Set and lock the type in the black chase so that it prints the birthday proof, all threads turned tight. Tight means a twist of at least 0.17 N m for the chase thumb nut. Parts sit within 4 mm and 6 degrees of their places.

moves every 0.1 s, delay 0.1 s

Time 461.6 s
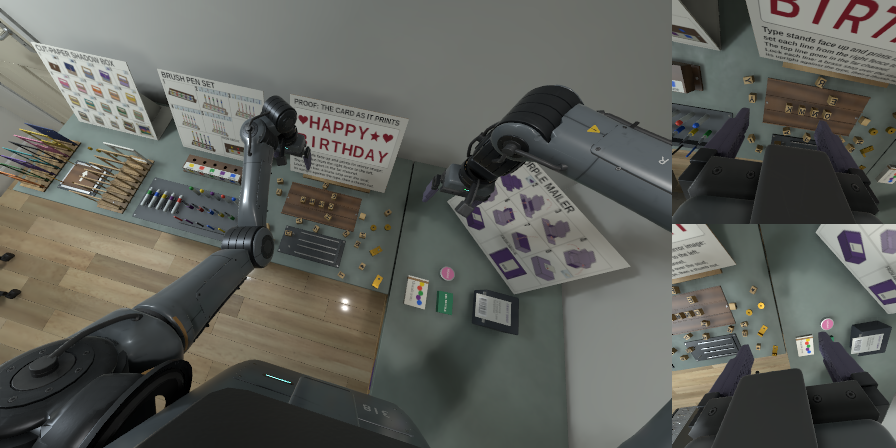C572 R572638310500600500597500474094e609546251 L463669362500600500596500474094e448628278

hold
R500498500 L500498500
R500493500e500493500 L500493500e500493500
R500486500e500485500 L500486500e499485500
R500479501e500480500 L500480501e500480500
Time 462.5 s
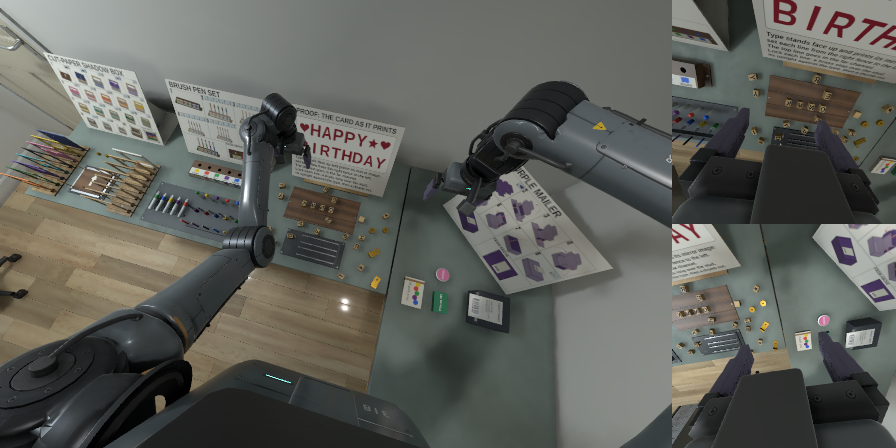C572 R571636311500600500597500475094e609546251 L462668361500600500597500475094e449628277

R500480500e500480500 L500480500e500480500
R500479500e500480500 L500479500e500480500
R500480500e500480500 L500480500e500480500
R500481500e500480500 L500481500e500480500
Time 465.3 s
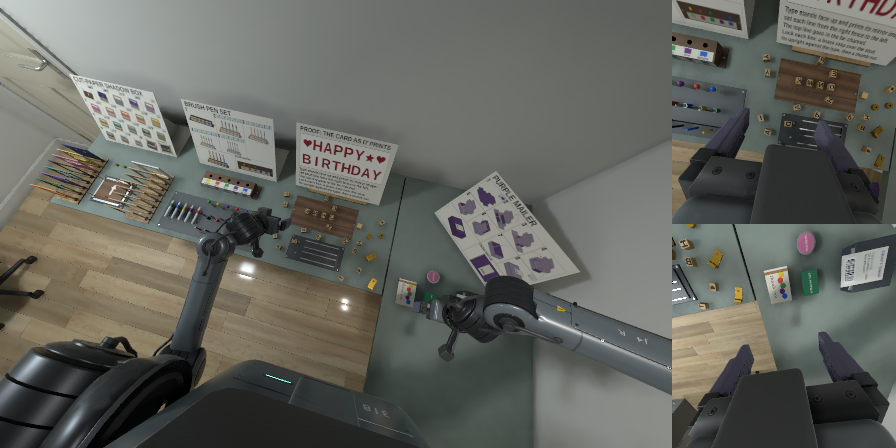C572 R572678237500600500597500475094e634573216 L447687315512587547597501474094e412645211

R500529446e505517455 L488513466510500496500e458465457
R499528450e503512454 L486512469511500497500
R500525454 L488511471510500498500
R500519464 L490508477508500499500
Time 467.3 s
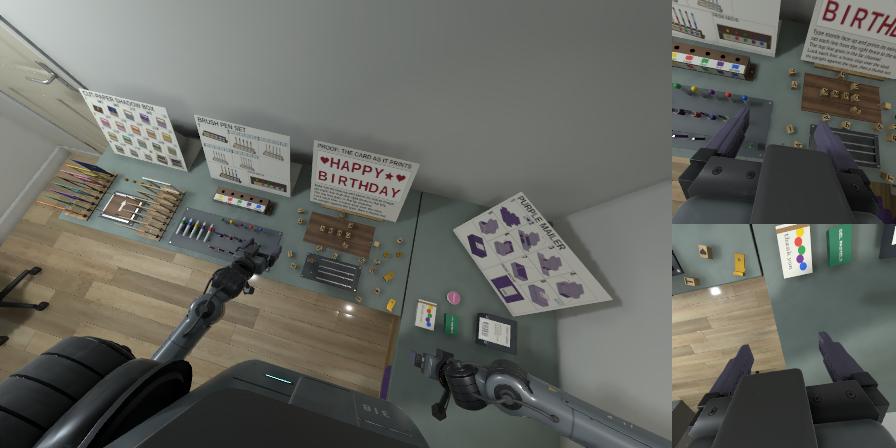C571 R568698209500600500597500474094e634585188 L436697299518574565596500474094e390627185

B536555500
B537557501
B538557501
B538558500
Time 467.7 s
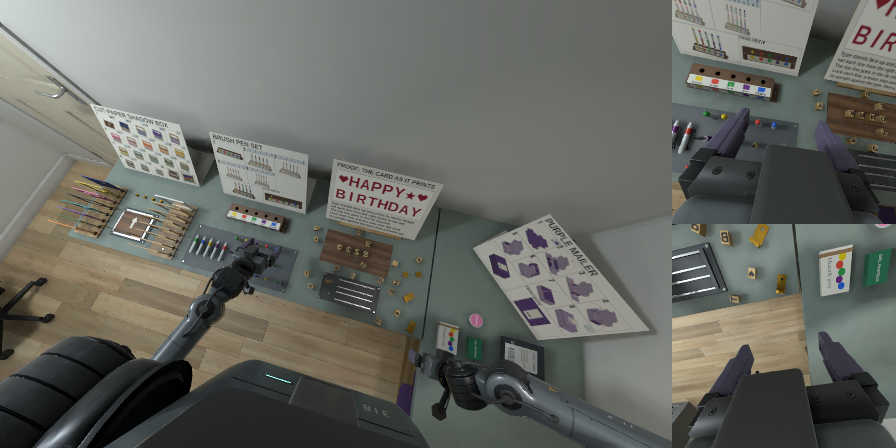C572 R572697205500600500597500474094e636584186 L439697295518574565597500474094e391626183

B538557500
B538556500
B536555500
B534552500
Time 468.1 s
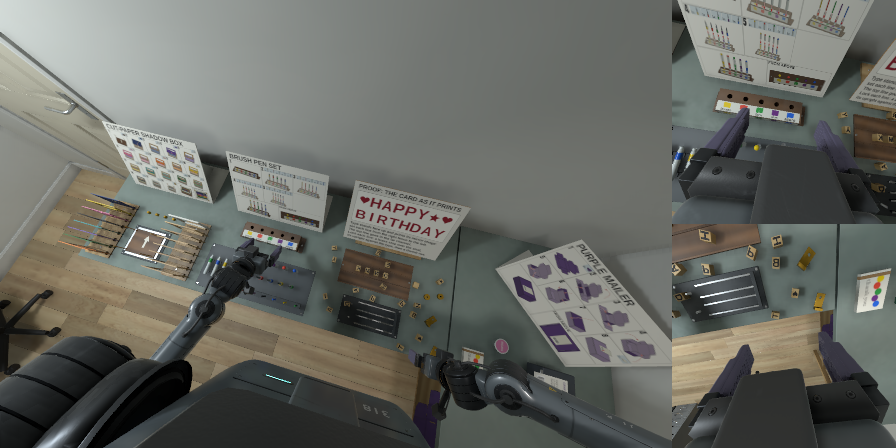C572 R569696208500600500597500475094e636582187 L437695298517574565597500474094e391625183

B532548500
B530544500
B526540500
B522535500
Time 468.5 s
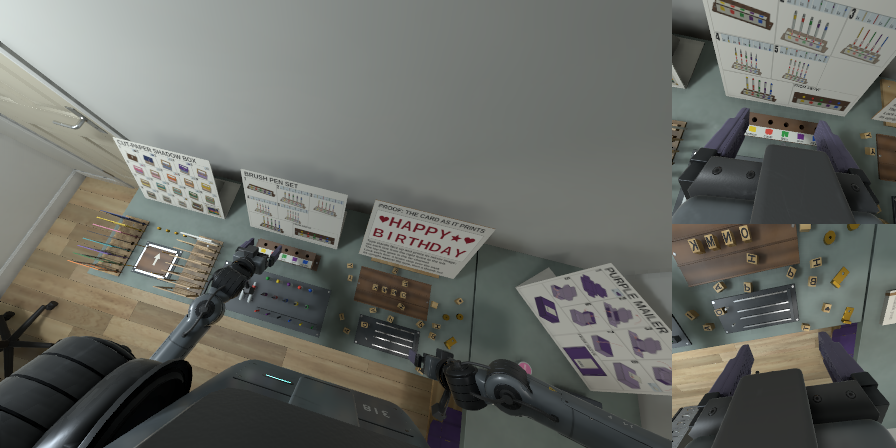C572 R571698209500600500597500475094e637585188 L438697298517574565597500474094e392627184

B519529500
B515523500
B511516500
B507509500
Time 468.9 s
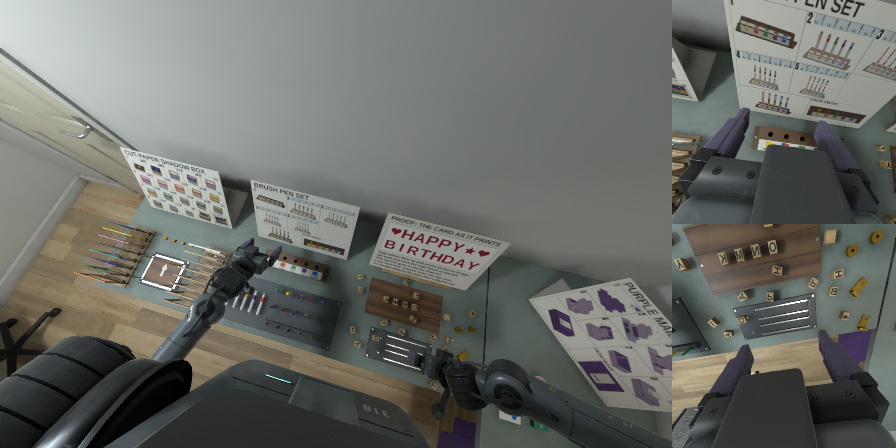C572 R570696204500600500596500474094e635583184 L438695295518574565596500473094e390625182

hold
hold
hold
hold
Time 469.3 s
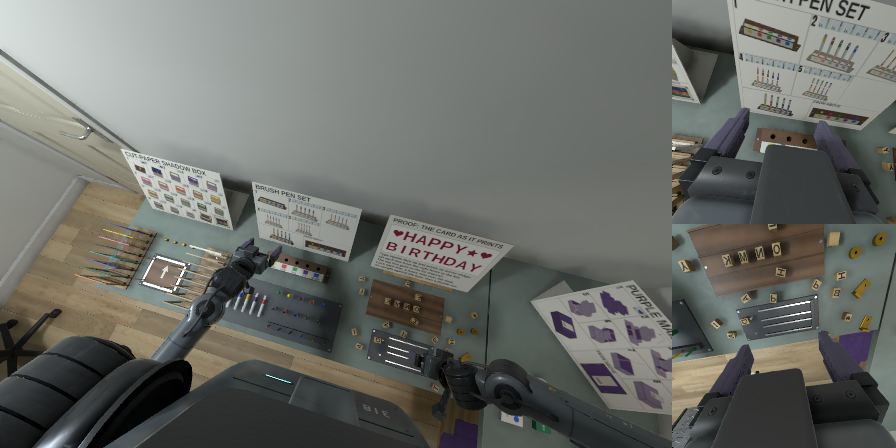C572 R569697204500600500597500475094e634584186 L437697294517574565597500474094e389626181

R501502499500499500460
R510510494500492500460
R519519488500483500460
R529529481500475500500
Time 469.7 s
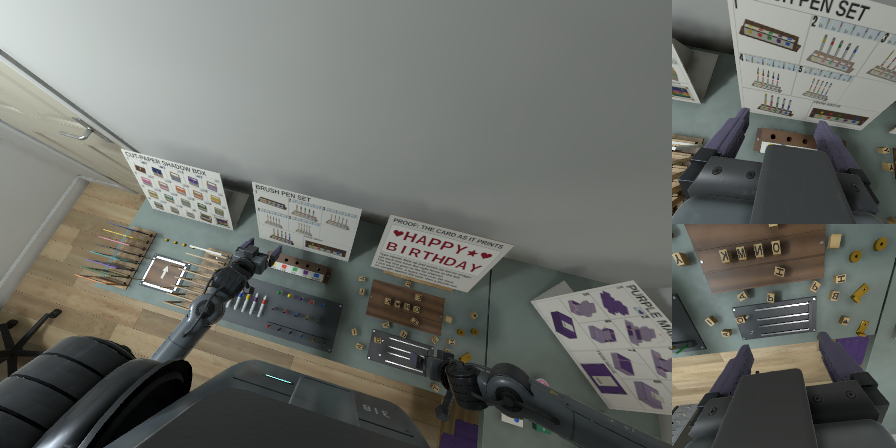C572 R572701202500600500599500483094e634584184 L437697294517574565597500474094e389626181

R536537477500469500500
R540540475500466500460e498504489
R540540475501465500468
R540540474501465500500
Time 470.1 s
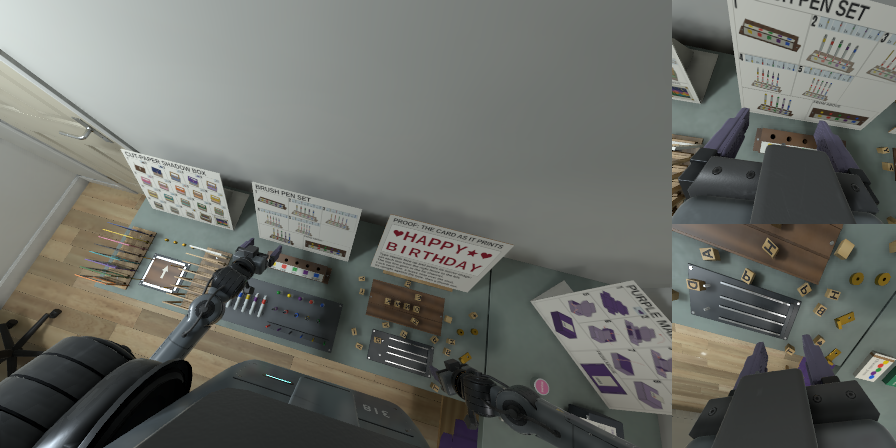C572 R590717193500600499595500530044e635584180 L439697295518574565597500474094e390627182

R540539477500465500500e496516503
R537537477500467500500
R533533478500470500500
R526526484500477499500e494517501
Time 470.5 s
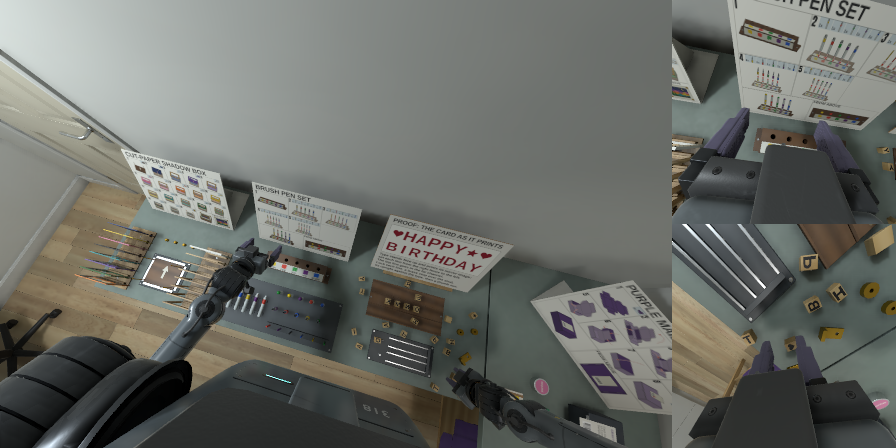C572 R605734182500600500568500573034e631591180 L437697294517574565597500474094e389626181

R518518490500484499500
R509512493500492500500
R503509499
R500507500
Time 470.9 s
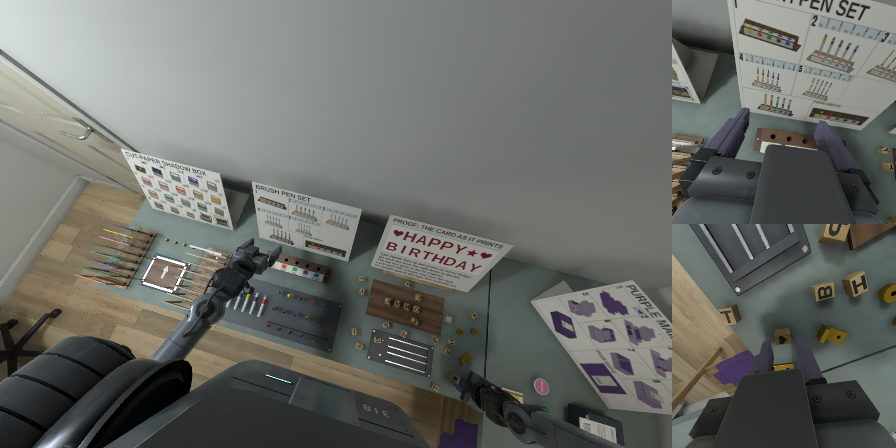C572 R612742178500600500552500585034e629598181 L437697294517574565597500474094e389627181

R500505500
R500503500
hold
hold
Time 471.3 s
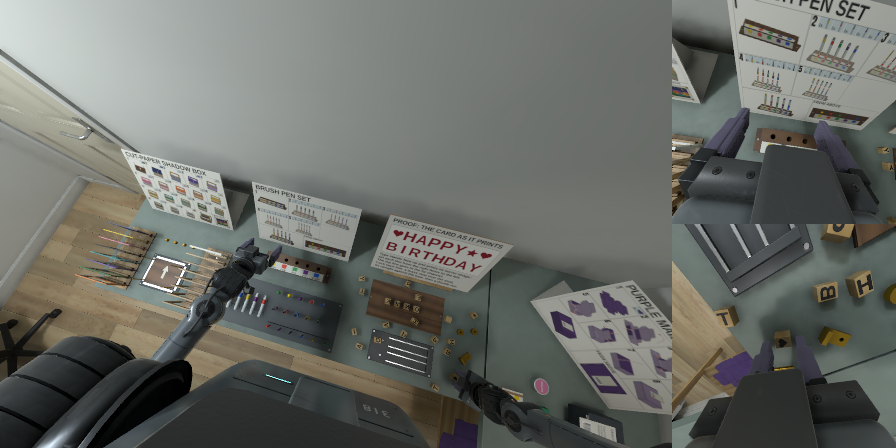C572 R612744178500600500552500585034e628600182 L437697294517574565597500474094e389626181

hold
R498501500500502500500
R497503501500504500500
R498506501
R500509500
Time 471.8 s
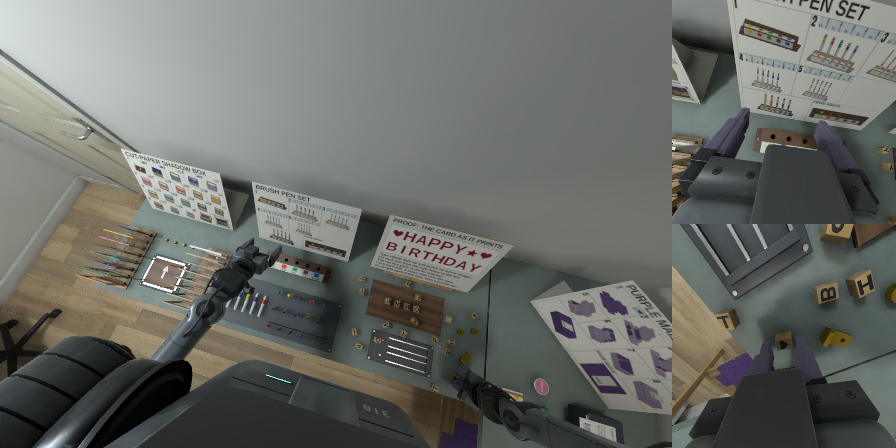C572 R611745178500600500555500584034e628601182 L437697294517574565597500474094e389627181

R500510500
R499508500500500500484
R500504500
hold
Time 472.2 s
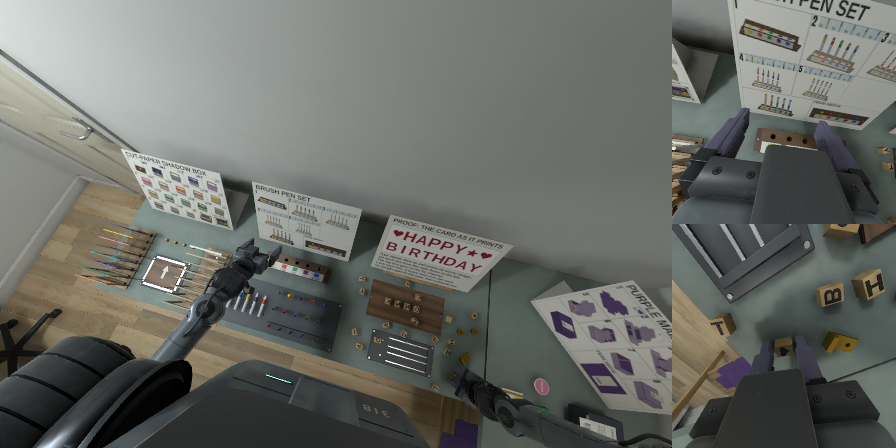C572 R611749178500600500555500583034e626604183 L437697294517574565597500474094e389626181

hold
hold
hold
R500498500
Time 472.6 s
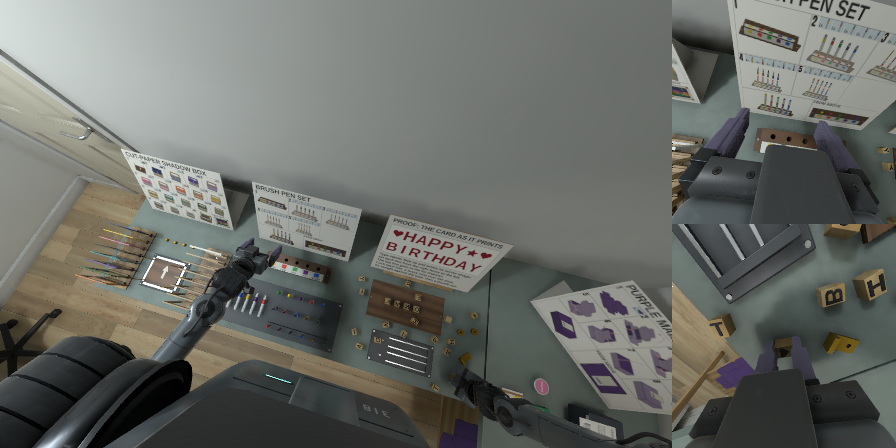C572 R611749178500600500555500583023e626605183 L437697294517574565597500474094e389627181

R500488500500500500492
R500477501500502500500
R497475503500511500500
R493480505500522500500
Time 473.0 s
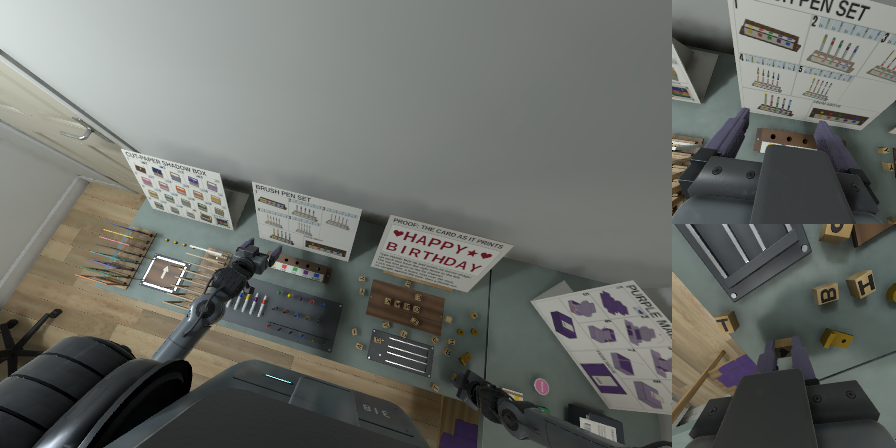C572 R611744178500600500556500583023e628600181 L437697294517574565597500474094e389626181

R488488508500534500500
R487495510500543500500
R485498512500546501500e500502502
R485498512500546501500e500502503
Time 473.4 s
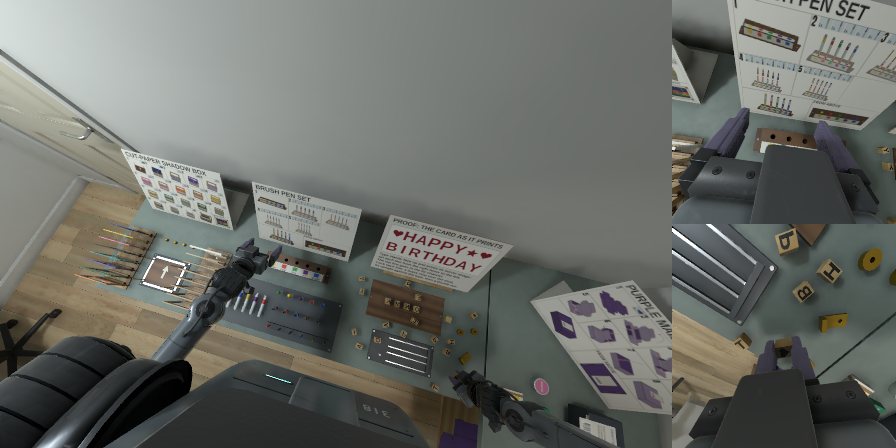C572 R607738181500600500584500554023e630595179 L437697294517574565597500474094e389626181

R485498513500547500500
R485499511500547500500
R485500512500547500500
R486500511500547500500
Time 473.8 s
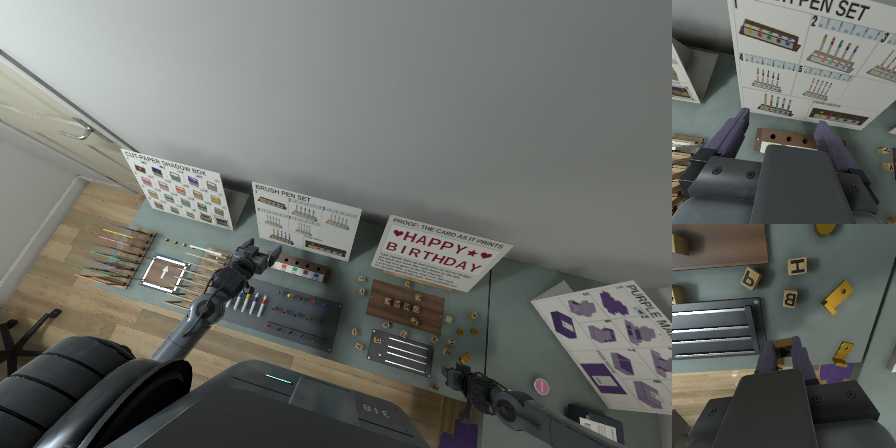C572 R600737187500600500597500477023e629596179 L437697294517574565597500474094e389626181

R485501511500547500500
R485501512500547500500e497508503
R485502513501547500500e497508504
R487502512501545500500
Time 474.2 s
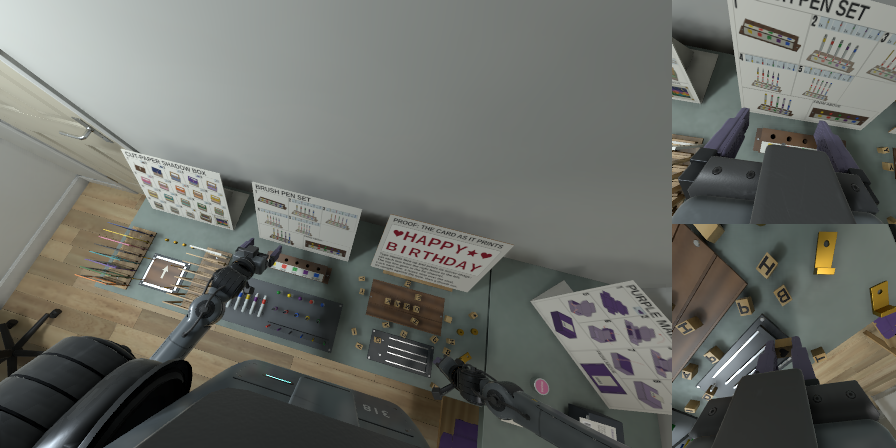C572 R593737192500600500558500419023e628599179 L437697294517574565597500474094e389626181

R490502507500532500500
R494501504500519500500
R496501503500513500500
R496501503500512500500
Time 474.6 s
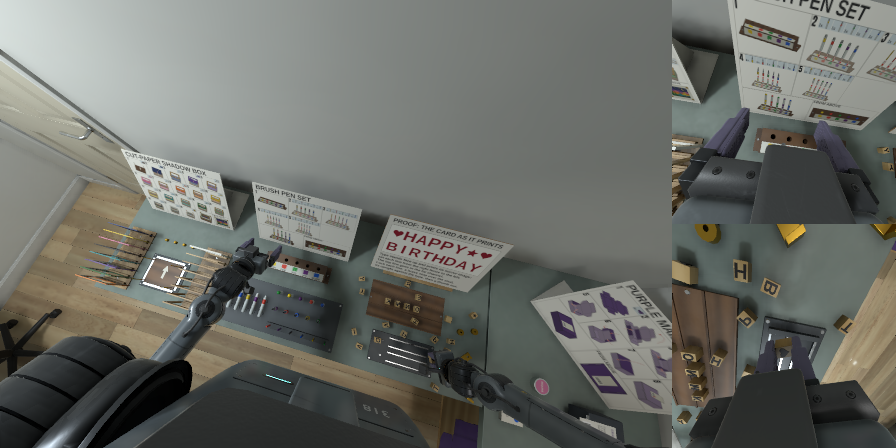C572 R589738196500600500512500401023e627602179 L437697294517574565597500474094e389626181

R495501503500512500500e496504487
R495500504500512500500e491507474
R496500501500512500500e488508467
R497500503500512500500e485509466
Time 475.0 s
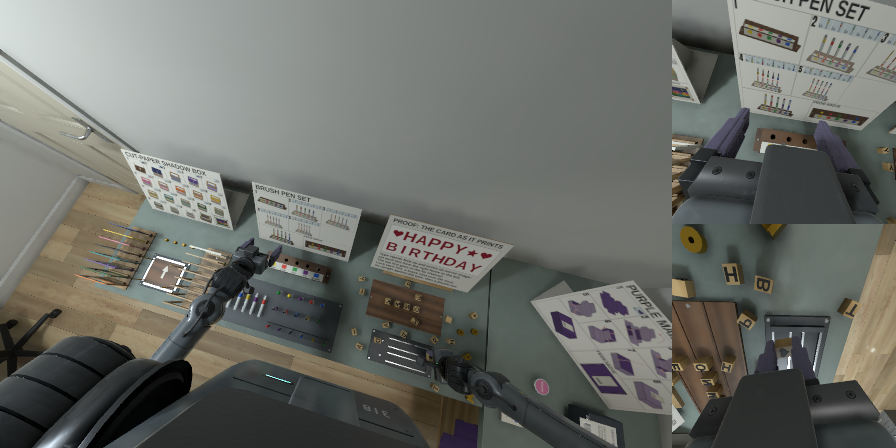C572 R587738197500600500493500400023e625604174 L437697294517574565597500474094e389626181

R497500504500513500500e482510466
R498504503500510500500e481512473
R501512501e483514483
R501514501e486514491
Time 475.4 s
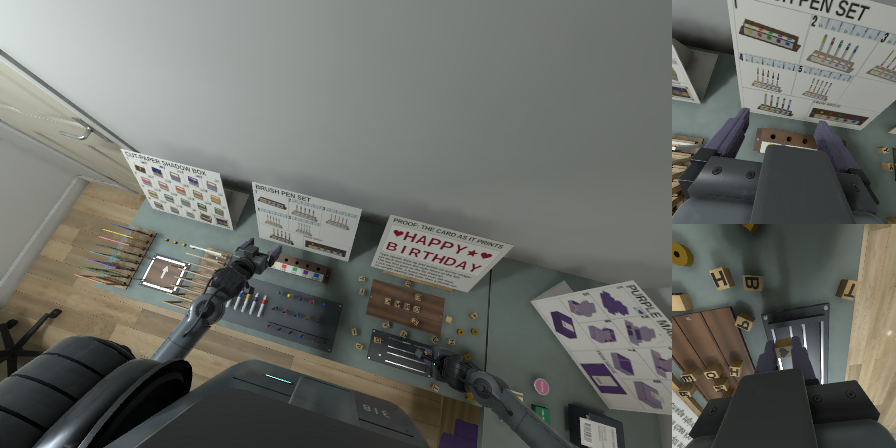C572 R585738198499600500477500403023e617609160 L437696294517574565597500474094e389626181

R500511501e489511494
R500507500
hold
hold
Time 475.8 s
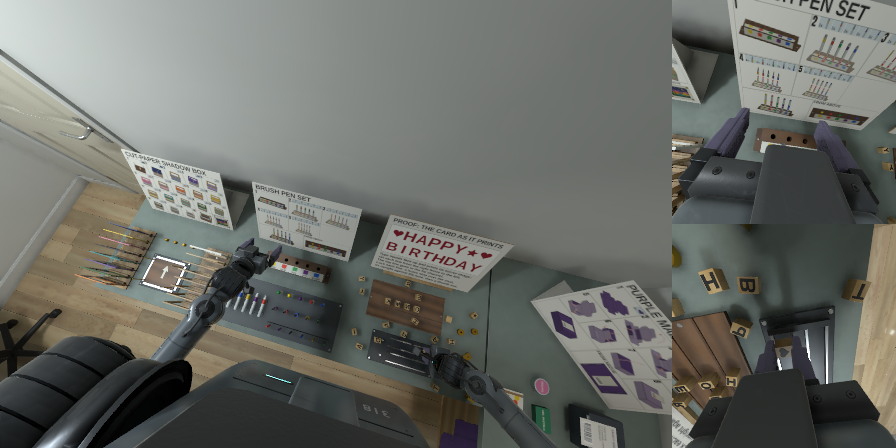C572 R585743198500600500475500403023e612613157 L437696294517574565597500474094e389626181

hold
R500500501500501500500
hold
R500500500
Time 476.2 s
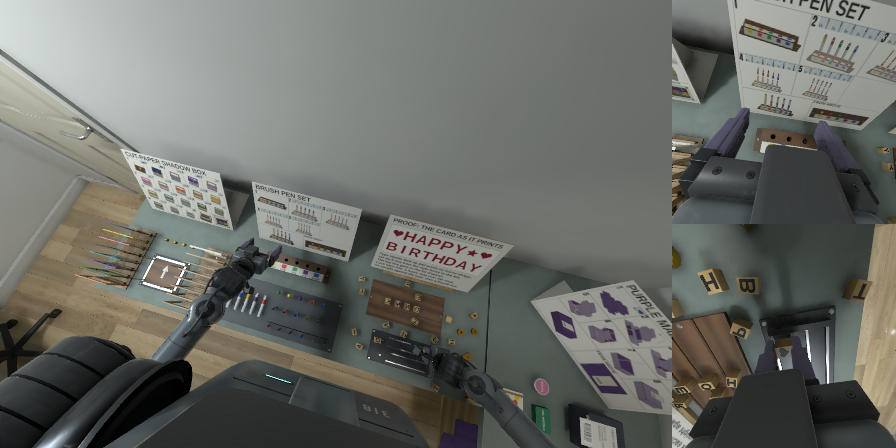C572 R585744198500600500474500403023e612614157 L437696294517574565597500474094e389626181

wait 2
R500500501500500499500
R500500501500500498500e495503496
Re493504494
R500502499
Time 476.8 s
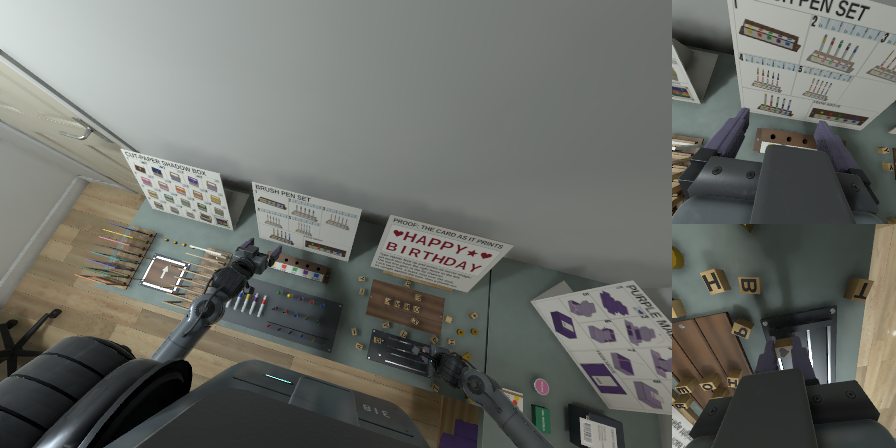C572 R585744199501600500474500403023e611614156 L437697294517574565597500474094e389626181

R501505500e493505496
R500506501e491507495
R502505499e493505495
R506503498e496502496
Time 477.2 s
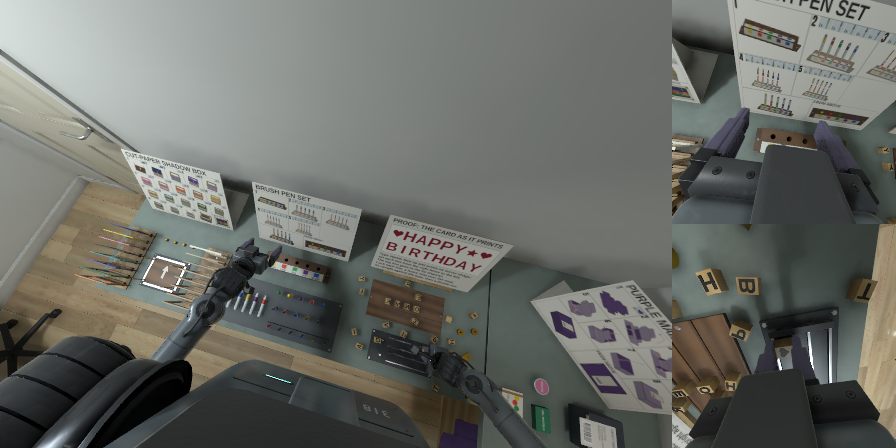C572 R586746199501600500474500403023e608616154 L437697294517574565597500474094e389626181

R505501499
hold
hold
hold
R501500499500500499510
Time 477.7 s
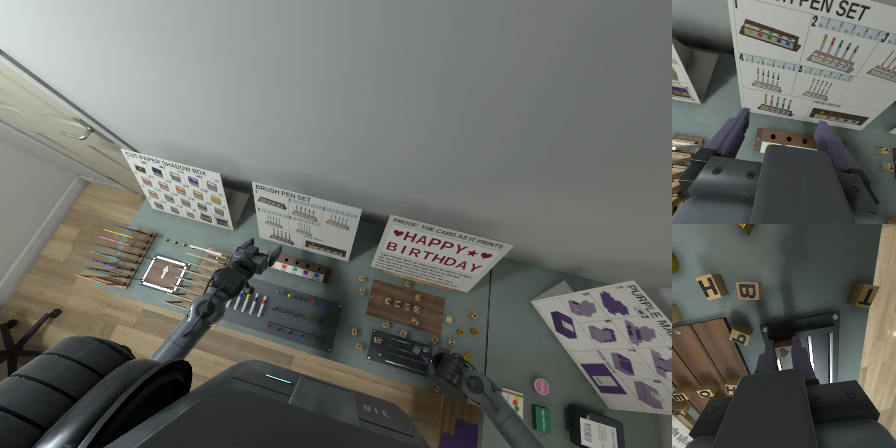C572 R587746198501600500474500403023e607617153 L437697294517574565597500474094e389626181

hold
hold
R501500500499500500500
R501500500
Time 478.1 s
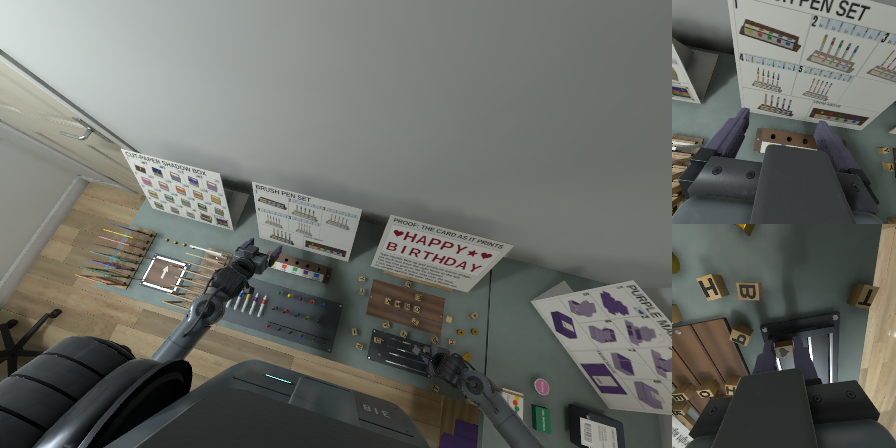C572 R587746198502600500474501403027e607617153 L437697294517574565597500474094e389626181

hold
R499495500
R499485500e501491490
R499482504500495500500e501492491
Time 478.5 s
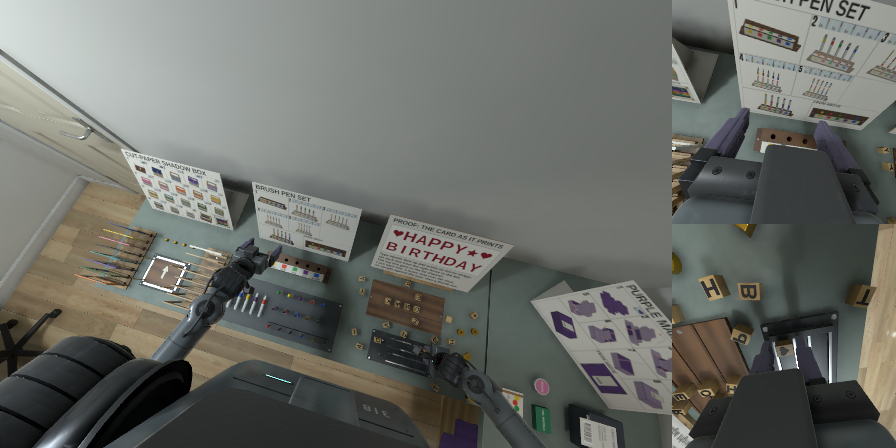C572 R587745198502600499474500403033e608616153 L437697294517574565597500474094e389626181

R497489510500486500500
R494495521500475501500
R491497528499466501500
R489497531499462501500
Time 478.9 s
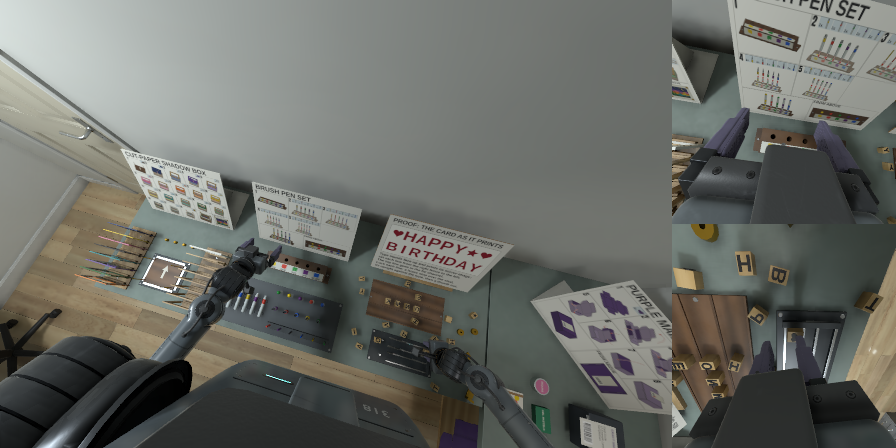C572 R585740205501600500502500400033e609615153 L437696294517574565597500474094e389626181

R488499532500460501500
R489500532500460501500
R489500532500460501500
R491499527500466500500e502509526
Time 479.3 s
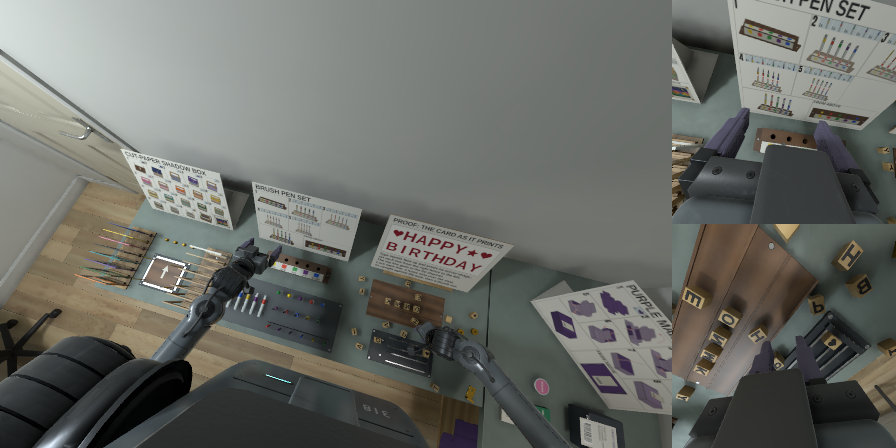C572 R580739219500600500559500419033e610620164 L437696294517574565597500474094e389626181

R493499519500475500500
R496501511500485500500
R498505504
R500507501
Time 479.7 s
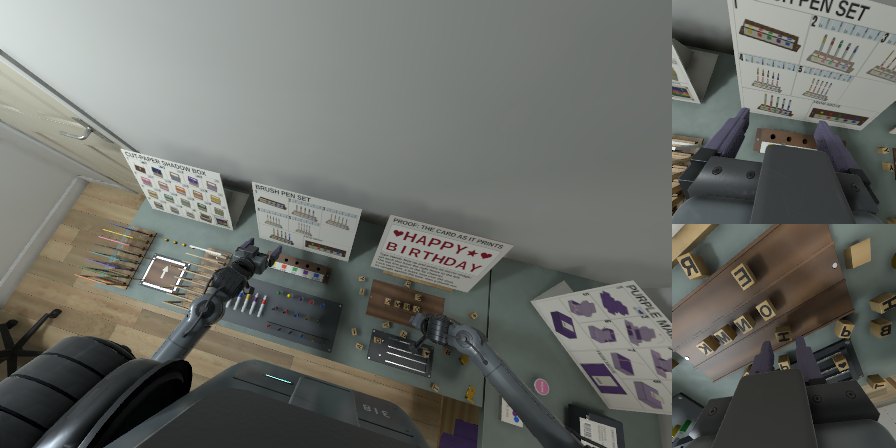C572 R577740226500600500582500443033e611623172 L437697294517574565597500474094e389626181

R500506500
R500504500
hold
hold
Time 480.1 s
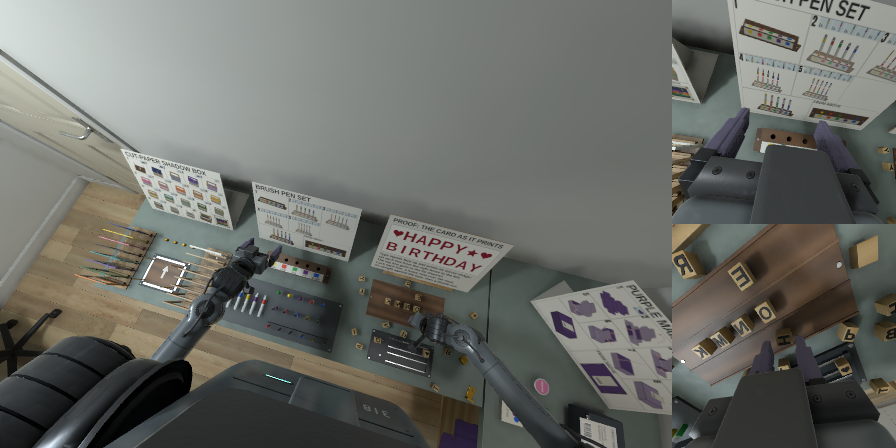C572 R577742226500600500582500443033e609625173 L437697294517574565597500474094e389626181

R500500500
hold
R500504500500501500500
R501510500500502500500
R500512500500503500500
R500510500
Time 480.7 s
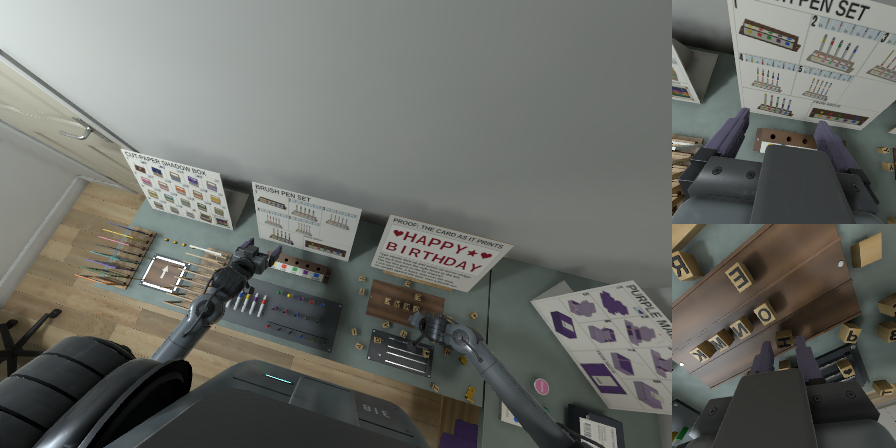C572 R578744226500600500581500442033e608626173 L437697294517574565597500474094e389626181

R500507500500500500485
hold
hold
hold
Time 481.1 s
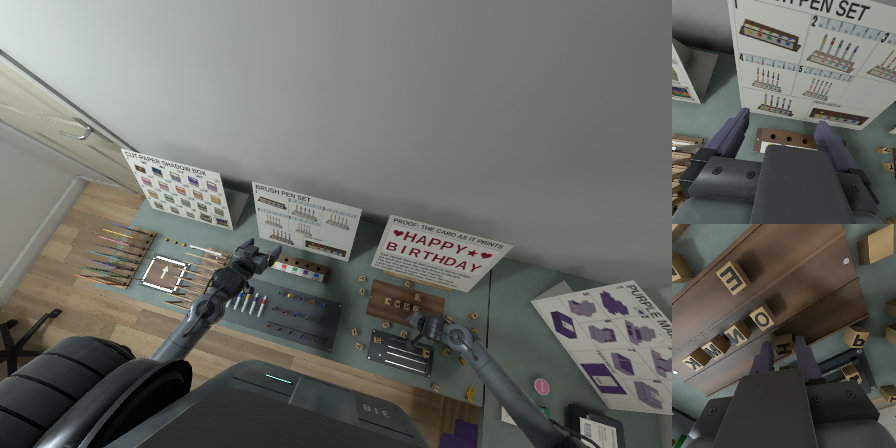C572 R578747226500600500581500441033e607627174 L437696294517574565597500474094e389626181

hold
hold
hold
R500500500500500500492
R500493500
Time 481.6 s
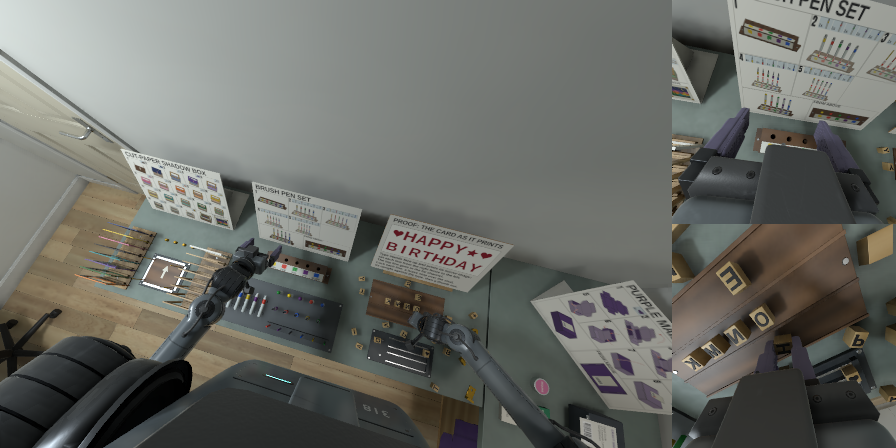C572 R578747226500600500581500441023e607627174 L437697294517574565597500474094e389626181

R500481500
R501477496500505500500
R501481490500514500500
R501488482500524501500
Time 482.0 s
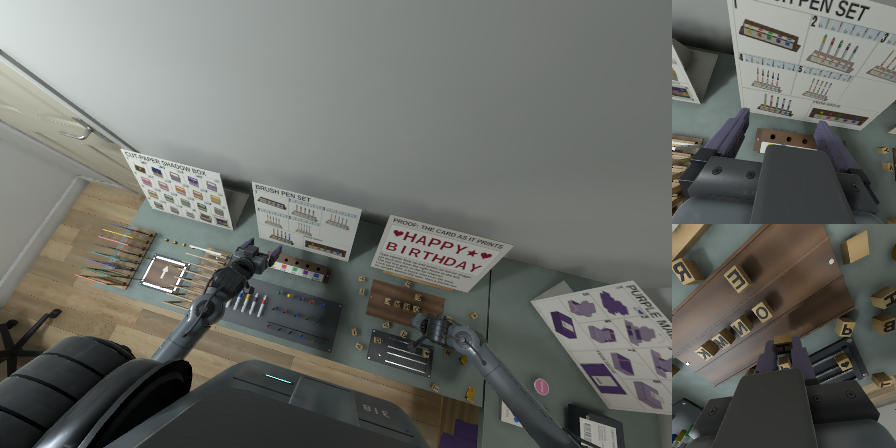C572 R578740225500600501577500436023e609624171 L437697294517574565597500474094e389626181

R502493475500533500500
R502497471500538500500e499489477
R501500470500539500500e498489477
R502501471500539500500e496490476
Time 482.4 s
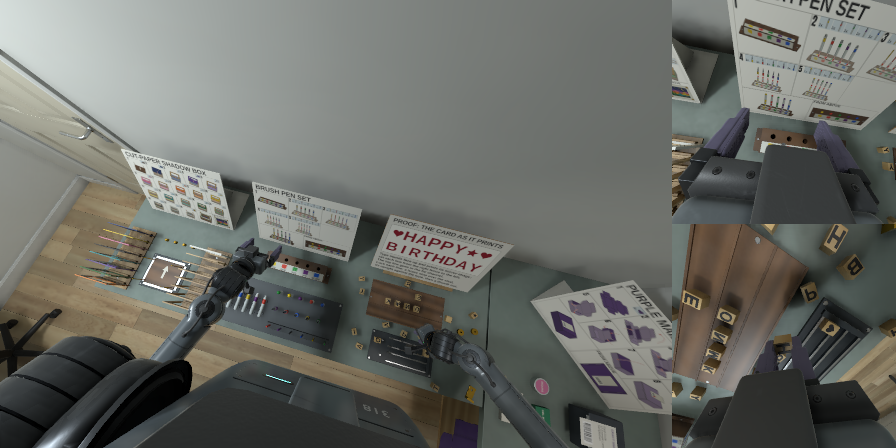C572 R578737214500600500536500407023e610619162 L437697294517574565597500474094e389626181

R502502471500539500500
R502503475500533500500
R501501482500523499500e487497478
R501504490500514499500e482503481
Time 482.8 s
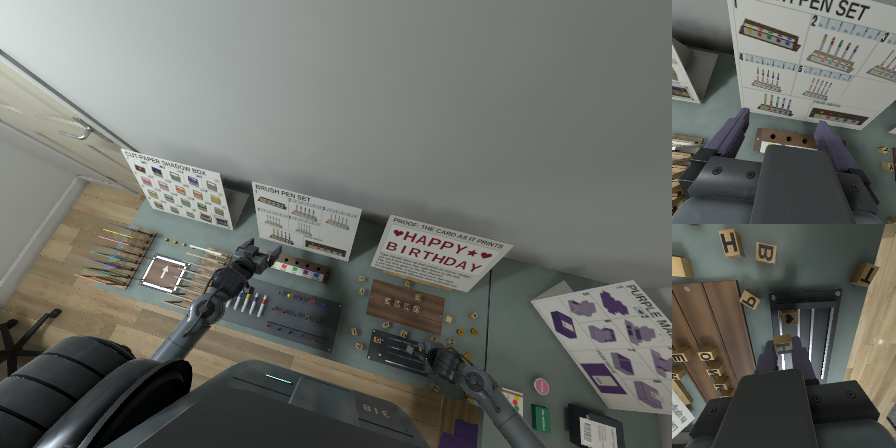C572 R579738203500600500487500401023e607616152 L437697294517574565597500474094e389626181

R500512495500506500500e480510488
R500515499e483512495
R499512500
R500506501
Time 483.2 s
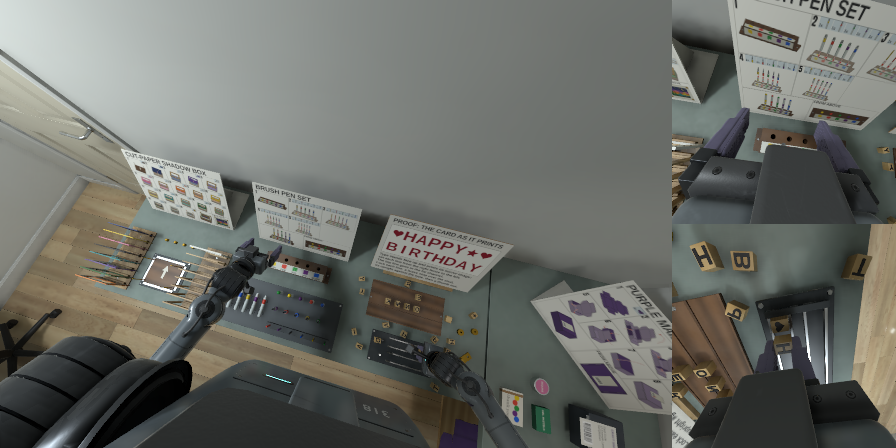C572 R579743200500600500475500403023e600619146 L437697294517574565597500474094e389626181

R500502501
hold
hold
R500500500
R500501500
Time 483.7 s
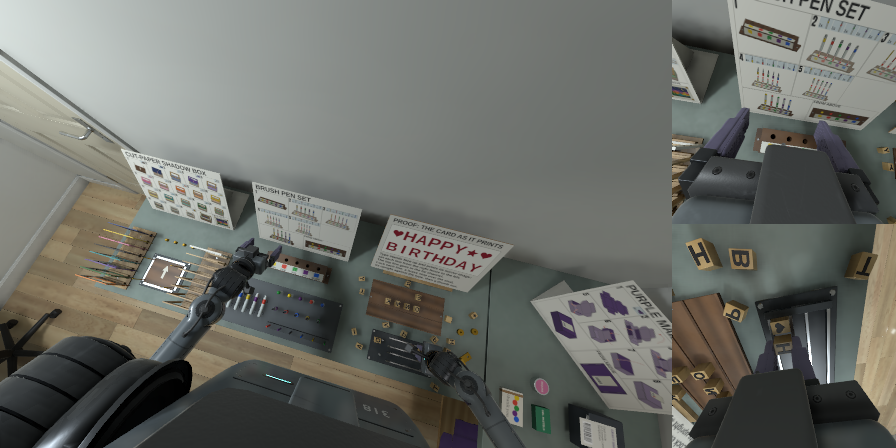C572 R579744200500600500475500403023e599620146 L437697294517574565597500474094e389626181

R501502499
R501504499
R500506499
R501506499
